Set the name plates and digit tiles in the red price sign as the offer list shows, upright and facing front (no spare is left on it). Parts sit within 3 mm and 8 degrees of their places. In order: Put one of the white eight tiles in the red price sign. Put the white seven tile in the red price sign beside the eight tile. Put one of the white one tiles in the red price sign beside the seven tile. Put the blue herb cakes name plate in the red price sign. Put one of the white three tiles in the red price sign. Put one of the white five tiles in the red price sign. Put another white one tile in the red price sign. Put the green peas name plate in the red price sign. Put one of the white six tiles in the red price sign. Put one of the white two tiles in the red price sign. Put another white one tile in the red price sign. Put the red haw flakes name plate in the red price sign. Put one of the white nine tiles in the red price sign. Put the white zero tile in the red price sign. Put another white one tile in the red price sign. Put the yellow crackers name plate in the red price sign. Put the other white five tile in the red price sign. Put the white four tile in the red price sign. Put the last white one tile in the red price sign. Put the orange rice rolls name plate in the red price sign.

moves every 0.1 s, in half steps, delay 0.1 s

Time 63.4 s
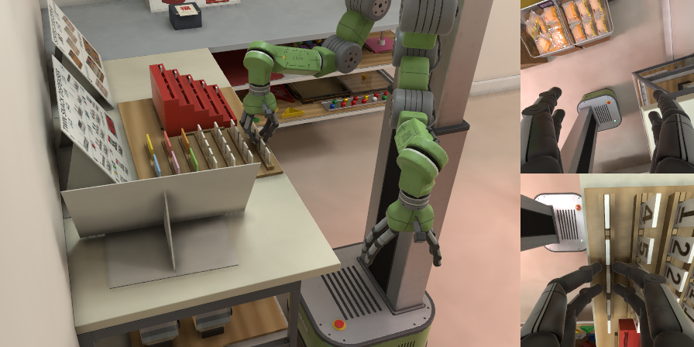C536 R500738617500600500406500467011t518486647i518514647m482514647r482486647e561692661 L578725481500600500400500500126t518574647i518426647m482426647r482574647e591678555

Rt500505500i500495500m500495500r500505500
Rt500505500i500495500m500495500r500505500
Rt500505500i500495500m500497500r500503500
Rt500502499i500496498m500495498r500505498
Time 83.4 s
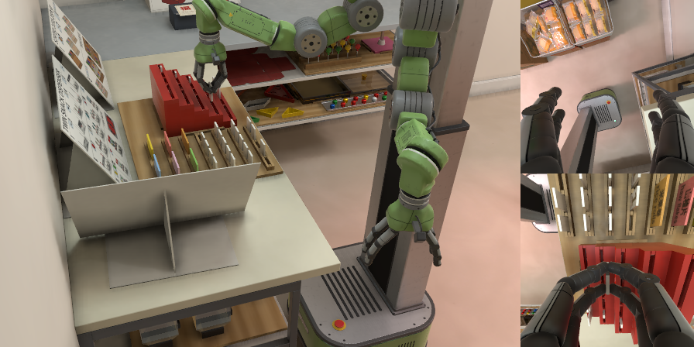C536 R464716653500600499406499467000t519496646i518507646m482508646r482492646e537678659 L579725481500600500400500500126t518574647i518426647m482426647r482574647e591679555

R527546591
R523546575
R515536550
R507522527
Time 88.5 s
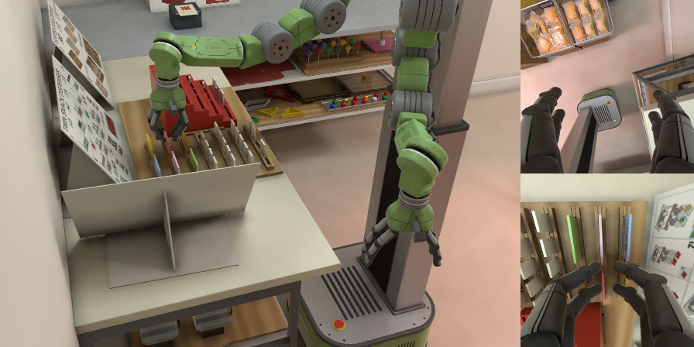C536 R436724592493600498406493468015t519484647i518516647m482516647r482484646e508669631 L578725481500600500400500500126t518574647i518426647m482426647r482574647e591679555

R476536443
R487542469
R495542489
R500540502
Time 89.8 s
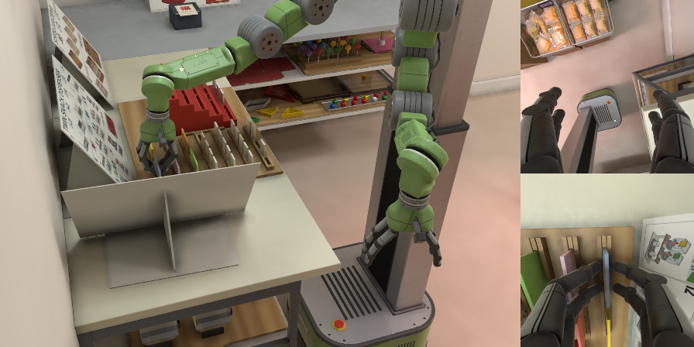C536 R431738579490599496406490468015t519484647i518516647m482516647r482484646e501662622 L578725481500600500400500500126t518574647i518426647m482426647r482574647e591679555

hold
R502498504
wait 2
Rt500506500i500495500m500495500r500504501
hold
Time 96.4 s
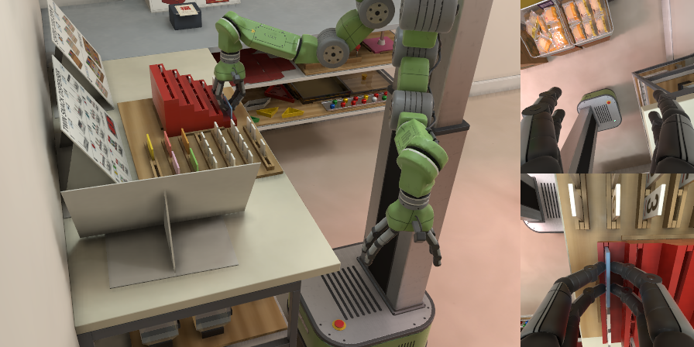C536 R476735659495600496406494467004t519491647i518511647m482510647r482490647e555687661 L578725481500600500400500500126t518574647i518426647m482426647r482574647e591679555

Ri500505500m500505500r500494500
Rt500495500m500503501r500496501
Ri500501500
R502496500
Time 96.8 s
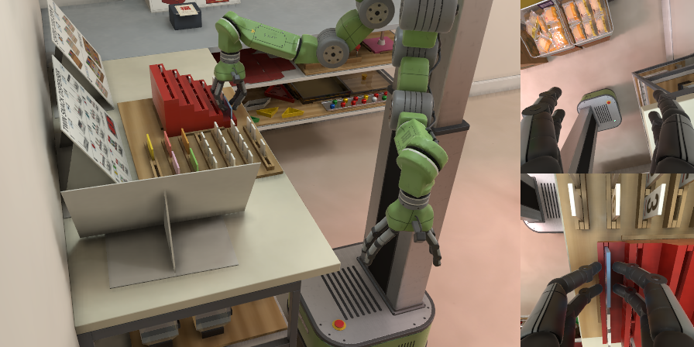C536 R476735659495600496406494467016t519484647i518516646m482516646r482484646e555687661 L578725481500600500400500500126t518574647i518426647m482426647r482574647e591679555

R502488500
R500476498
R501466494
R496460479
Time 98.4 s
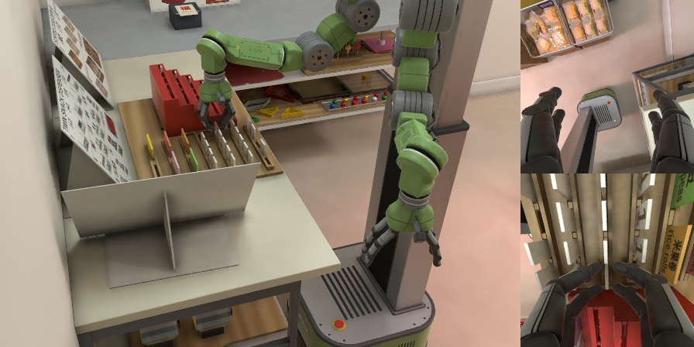C536 R468736629500600500405500468016t519484647i518516647m482516647r482484647e540687653 L578725481500600500400500500126t518574647i518426647m482426647r482574647e591679555

R502504502
hold
hold
hold
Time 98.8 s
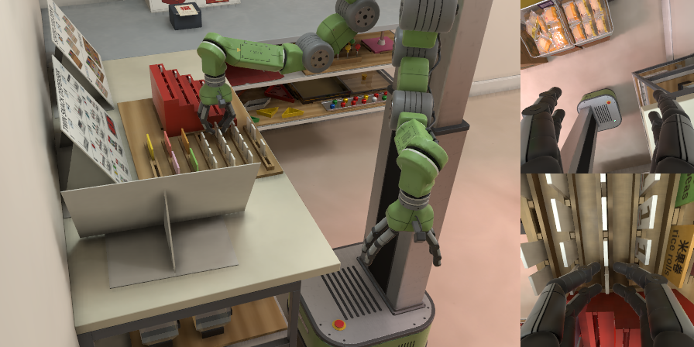C536 R468738629500600500405500468016t519484647i518516647m482516647r482484647e541688654 L578725481500600500400500500126t518574647i518426647m482426647r482574647e591679555

Rt500505500i500495500m500494500r500506500
hold
Rt500505500i500495500m500494500r500506500
Rt500505500i500495500m500494500r500506500
Rt500505500i500495500m500494500r500506500
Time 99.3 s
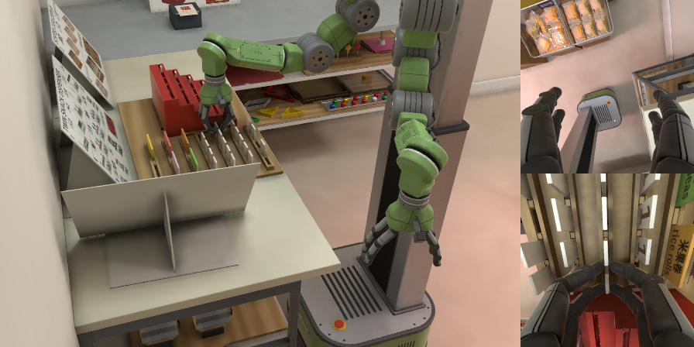C536 R468738629500600500405500468007t519489647i518511647m482510647r482489647e541688654 L578725481500600500400500500126t518574647i518426647m482426647r482574647e591679555

Rt500505500i500495500m500497500r500503500
R502496502t500505500i500495500m500499499r500501499
R502488502t500503498i500495497m500492496r500508496
R502472502t500506496i500490494m500485493r500515493
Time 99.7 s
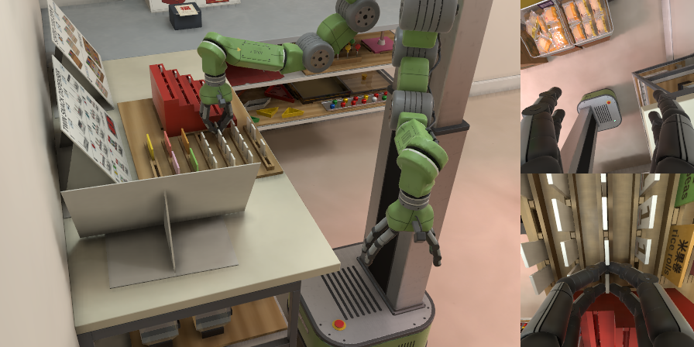C536 R468737629500600500405500468000t519494647i518507647m482509648r482490648e541688654 L578725481500600500400500500126t518574647i518426647m482426647r482574647e591679555

R500454502t500506496i500490494e494476497 Le500502500
R499442512
R495436526i500491496
R489440549m500486494r500515494
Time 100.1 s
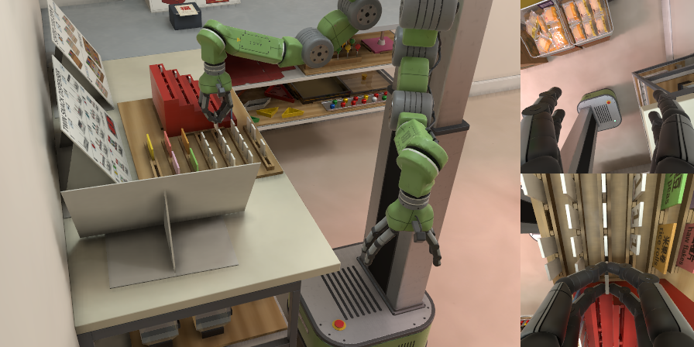C536 R468728630499600499405499468000t519494646i518506645m482508647r482492647e540684654 L578725481500600500400500500126t518574647i518426647m482426647r482574647e591679555

R480446574t499508496i500489494m500484492r500516492
R476460594t499509496i500487494m500482492r500518492
R473476606i500486493m500481491r500519491
R473484610
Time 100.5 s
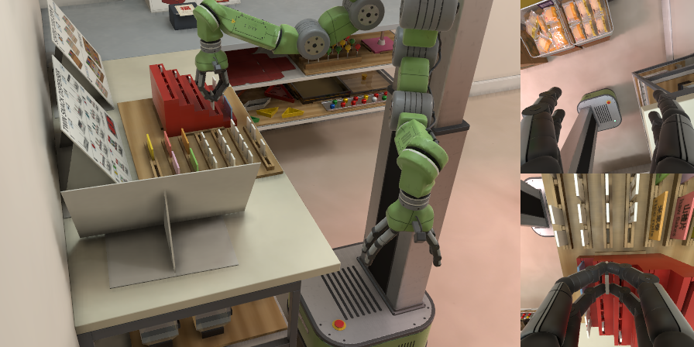C536 R464718646500600499405499468000t518495646i518506645m482508647r482492647e538678657 L578725481500600500400500500126t518574647i518426647m482426647r482574647e591679555

R473488612t500509495
R473486612
R473486610
R473488610
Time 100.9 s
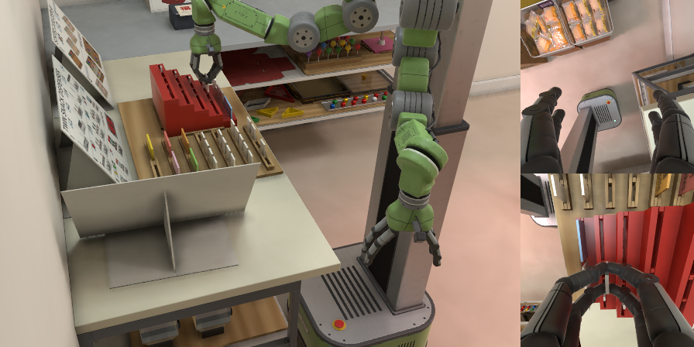C536 R458716669500600499405500468000t519495645i518506645m482508647r482492647e533675662 L578725481500600500400500500126t518574647i518426647m482426647r482574647e591679555

R473490610t500509496
R476496598502498500500
R482506577
R489520549
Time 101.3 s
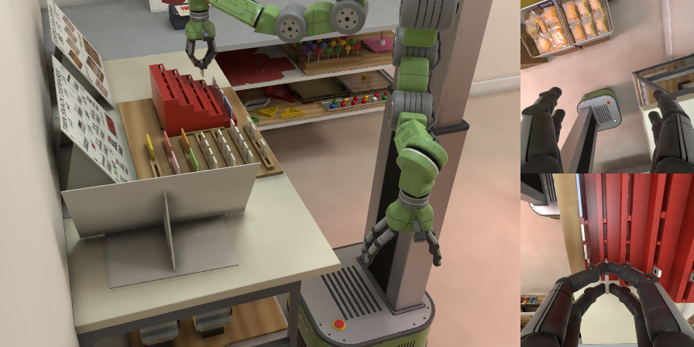C536 R453715690501600499405500467000t519495646i518506645m482508647r482492647e525672670 L578725481500600500400500500126t518574647i518426647m482426647r482574647e591679555

R496532524
R501534506
R502526498
R502514498
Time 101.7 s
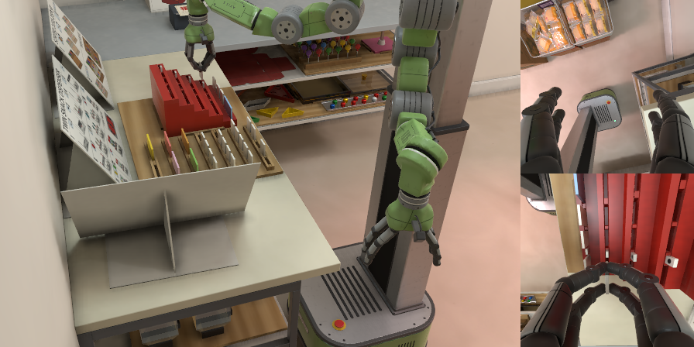C536 R452720694501600499406500467000t519495646i518506645m482508647r482492647e523674672 L578725481500600500400500500126t518574647i518426647m482426647r482574647e591679555

R502506500
hold
hold
hold
R502504498504500502500
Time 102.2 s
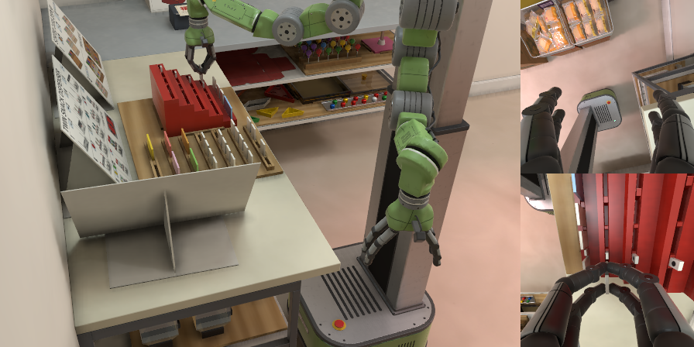C536 R452722694500600500406500467000t519495646i518506645m482508647r482492647e524675672 L578725481500600500400500500126t518574647i518426647m482426647r482574647e591679555

R502512498506500505500
R502520498
R502524500
R502524500
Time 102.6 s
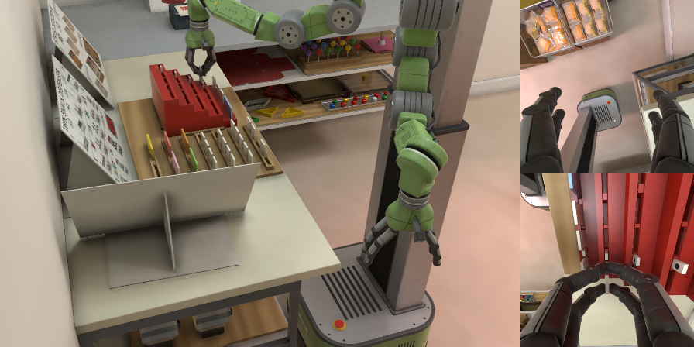C536 R452725694498600502406499467000t519495646i518506645m482508647r482492647e525677671 L578725481500600500400500500126t518574647i518426647m482426647r482574647e591679555

R502516500
R502508500
hold
hold
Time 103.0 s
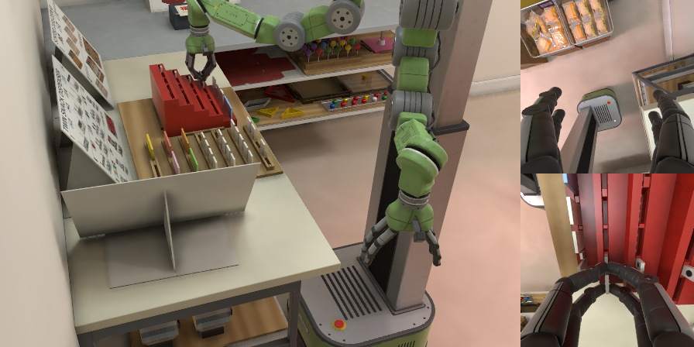C536 R452728694498600502406499467000t519495646i518506645m482508647r482492647e525679671 L578725481500600500400500500126t518574647i518426647m482426647r482574647e591679555

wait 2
Rm500482491r500518491
Rt500504497i500492496m500488494r500512494
Rt500496500i500502500m500499498r500501498
Rt500490501i500509501m500507499r500493499
Ri500510502m500509500r500492500
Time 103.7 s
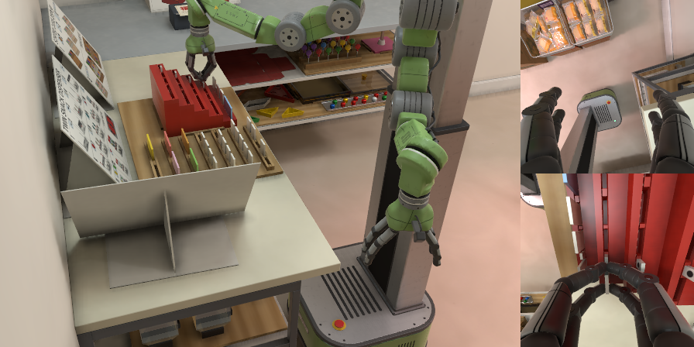C536 R452729694498600502406499467000t519493645i518506645m482508647r482491647e526679671 L578725481500600500400500500126t518574647i518426647m482426647r482574647e591679555

Ri500509501m500509500r500492500
Rm500505500r500496500
Ri500502500m500501500r500499500
R502498500
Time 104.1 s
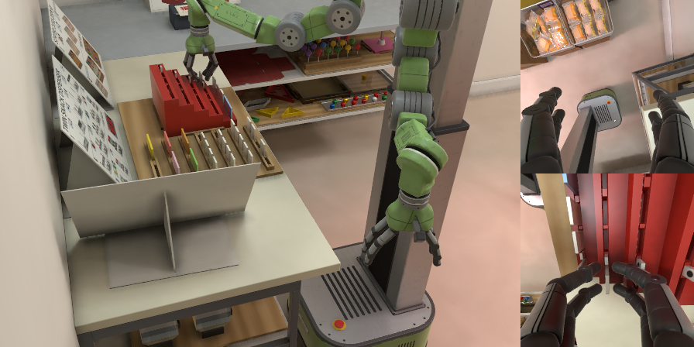C536 R452729694498600502406499467015t519485647i518515646m482517646r482484646e526679671 L578725481500600500400500500126t518574647i518426647m482426647r482574647e591679555

R502490500
R502482498
R507470491
R512466477
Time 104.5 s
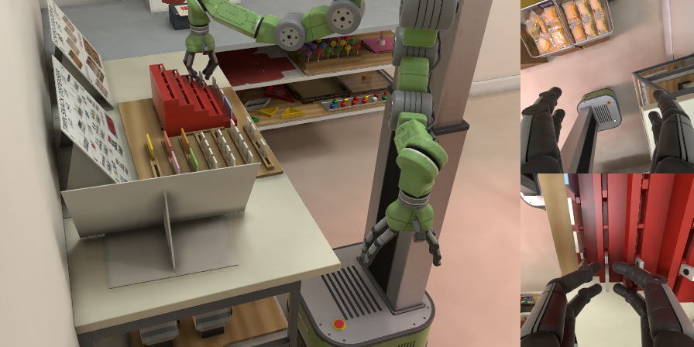C536 R452727694498600502406499467015t519485647i518516646m482516646r482484646e526678671 L578725481500600500400500500126t518574647i518426647m482426647r482574647e591679555

R523472452
R533486429498500498500
R543500412
R546508404
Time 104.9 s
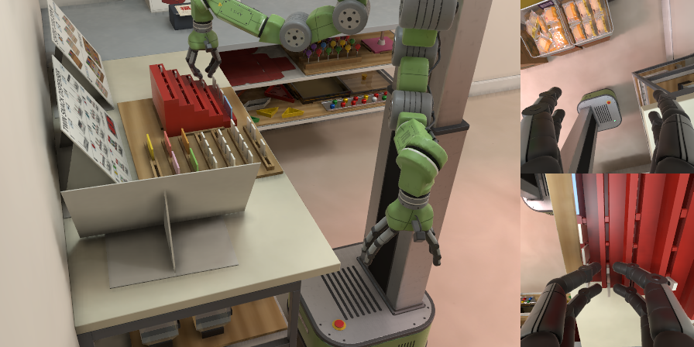C536 R456722685498600502406499467015t519485647i518516646m482516646r482484646e530678667 L578725481500600500400500500126t518574647i518426647m482426647r482574647e591679555

R546512400
R546512400
R546514400
R546514400
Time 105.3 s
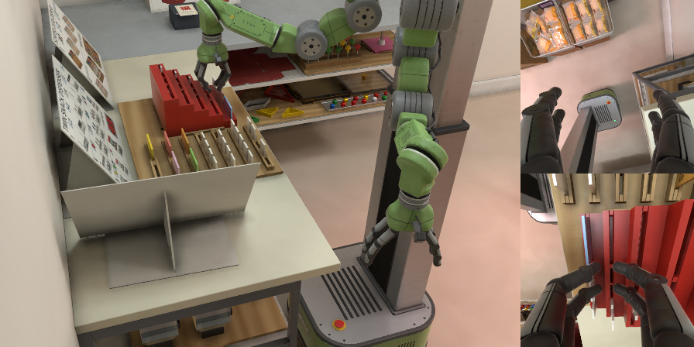C536 R465724665498600502406499467015t519485647i518516646m482516646r482484646e540682661 L578725481500600500400500500126t518574647i518426647m482426647r482574647e591679555

R546514400496500498500
R548514400
R548512400
R548512400
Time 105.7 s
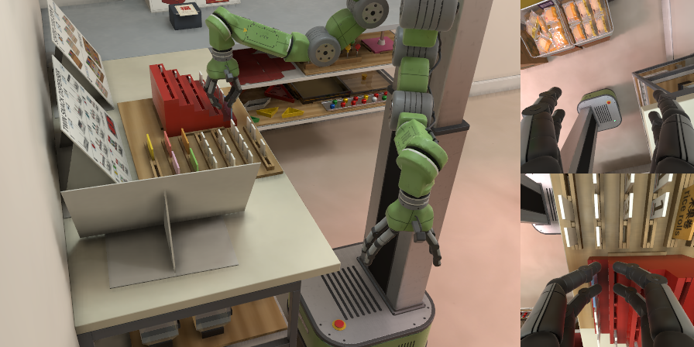C536 R474726644499600501405500467015t519485647i518516646m482516646r482484646e547685658 L578725481500600500400500500126t518574647i518426647m482426647r482574647e591679555

R546512402
R544514404
R539518413
R533524429496500498500
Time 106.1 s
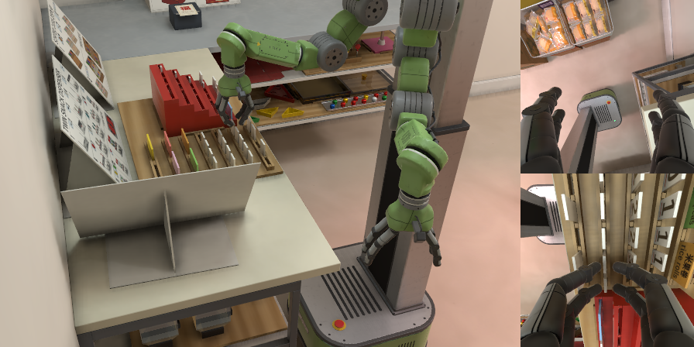C536 R483729623499600502405500467015t519485647i518516646m482516646r482484646e550688655 L578725481500600500400500500126t518574647i518426647m482426647r482574647e591679555

R521530456
R510534479
R505528494
R502518500
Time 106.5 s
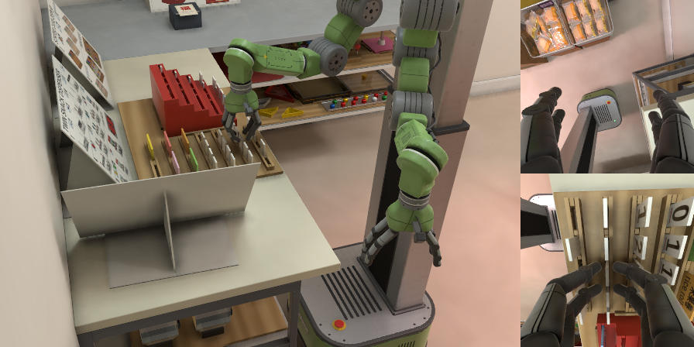C536 R488735613500600501405501468015t519485647i518516646m482516646r482484646e550691654 L578725480500600500400500500126t518574647i518426647m482426647r482574647e591679555

R502508502
hold
hold
Rt500505500i500495500m500496500r500505500
hold
